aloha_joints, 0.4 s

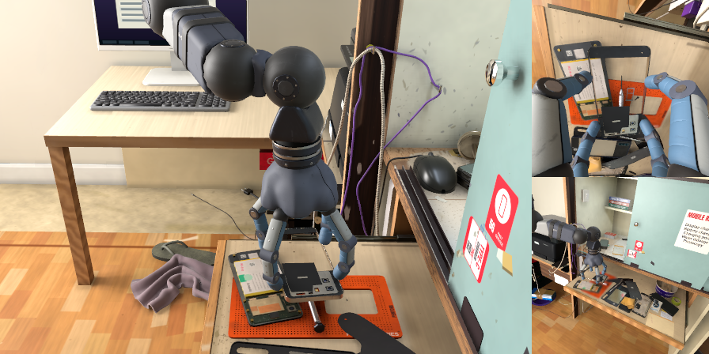R joints -54 7 81 -44 -85 19, 139 306 55, -3 7 -100, 19 98 6, 102, tips 0 -62 147, 55 2 147, 2 56 147, -59 -1 147. Torso joints 412. Base. Camera 669 509 488, -79 -38 -48, -44 90 0
[-0.945, 0.121, 1.420, -0.776, -1.476, 0.334, 0.68, 0.000, -0.062, 0.147, 0.055, 0.002, 0.147, 0.002, 0.056, 0.147, -0.059, -0.001, 0.147, 0.412, 0.000, 0.000, 0.000]

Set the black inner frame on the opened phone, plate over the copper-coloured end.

[-0.766, 0.066, 1.422, -0.810, -1.440, 0.089, 0.58, 0.000, -0.060, 0.147, 0.052, -0.001, 0.147, -0.003, 0.051, 0.147, -0.052, 0.002, 0.147, 0.412, 0.000, 0.000, 0.000]
